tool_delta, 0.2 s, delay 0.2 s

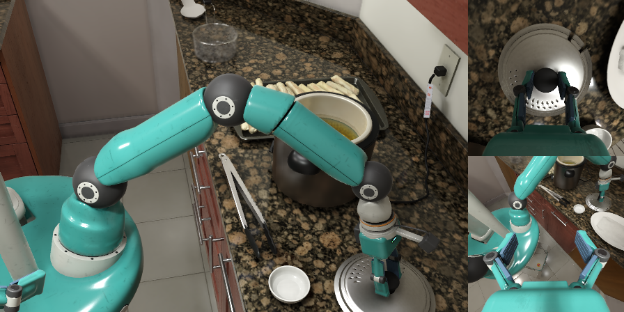R -257 475 347, 38 52 77, 90 0 -44, 96. L 317 818 564, 28 93 -24, -63 0 -77, 41. Camera 866, 1 66 75, 100 -2 0

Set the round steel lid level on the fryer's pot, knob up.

R500500500 L505500488500500500491
